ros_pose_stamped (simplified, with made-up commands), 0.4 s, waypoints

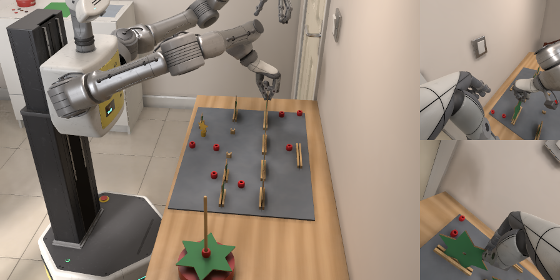R 669 111 130, 6 -9 -99, 100 8 6, 0, tips 18 44 134, 18 57 135, 7 48 75, -11 44 66. L 639 332 349, -22 -37 -90, -86 52 0, 104, tips 9 10 133, 25 -112 135, 6 -113 135, -11 -113 131. Base. Camera 749 -1334 893, -16 82 -55, 98 19 -1
right_pose: {position: {x: 0.6694, y: 0.1114, z: 0.1298}, orientation: {x: 0.679, y: 0.732, z: -0.013, w: 0.056}}
right_gripper: {position: 0.0000}
right_thumb: {thumb_x: 0.0175, thumb_y: 0.0444, thumb_z: 0.1339}
right_index: {index_x: 0.0177, index_y: 0.0571, index_z: 0.1353}
right_middle: {middle_x: 0.0069, middle_y: 0.0476, middle_z: 0.0749}
right_ring: {ring_x: -0.0107, ring_y: 0.0438, ring_z: 0.0663}
left_pose: {position: {x: 0.6393, y: 0.3322, z: 0.3491}, orientation: {x: 0.480, y: -0.850, z: 0.109, w: 0.189}}
left_gripper: {position: 0.1037}
left_thumb: {thumb_x: 0.0088, thumb_y: 0.0099, thumb_z: 0.1331}
left_index: {index_x: 0.0249, index_y: -0.1125, index_z: 0.1348}
left_middle: {middle_x: 0.0065, middle_y: -0.1126, middle_z: 0.1353}
left_ring: {ring_x: -0.0113, ring_y: -0.1132, ring_z: 0.1313}
base: {forward: 0.0000, left: 0.0000, turn_left: 0.000}

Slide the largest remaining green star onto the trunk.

right_pose: {position: {x: 0.6606, y: 0.0758, z: 0.1636}, orientation: {x: 0.737, y: 0.675, z: 0.025, w: -0.025}}
right_gripper: {position: 0.0005}
right_thumb: {thumb_x: 0.0202, thumb_y: 0.0704, thumb_z: 0.1216}
right_index: {index_x: 0.0237, index_y: 0.0301, index_z: 0.1214}
right_middle: {middle_x: 0.0069, middle_y: 0.0476, middle_z: 0.0709}
right_ring: {ring_x: -0.0107, ring_y: 0.0449, ring_z: 0.0614}
left_pose: {position: {x: 0.6390, y: 0.3326, z: 0.3492}, orientation: {x: 0.480, y: -0.850, z: 0.109, w: 0.189}}
